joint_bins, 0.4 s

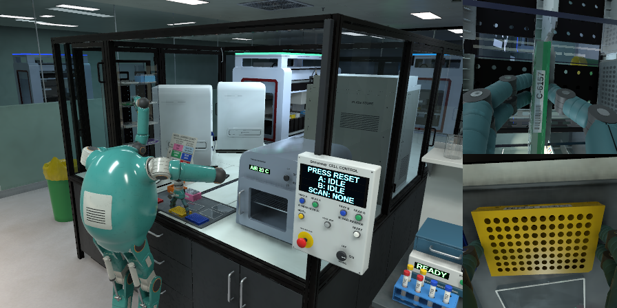R joints 61 61 -75 133 63 -82 15, 297 -178 22, 4 0 -100, 32 95 1, 123, tips 0 -71 145, 12 70 146, -12 70 147. L joints 94 0 15 93 -68 -95 8, 533 294 650, 63 77 -11, -3 -12 -99, 11, tips 0 14 145, 12 -14 146, -12 -15 147. Torso joints 486. Base. Camera -1442 -1201 938, 90 35 -26, 37 -93 1

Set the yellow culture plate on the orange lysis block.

137 132 136 136 142 121 131 213 128 144 132 128 115 131 128 115 131 128 128 128 128 128 128 128 0 128 128 128 128 128 128 128 128 128 128 128 128 128
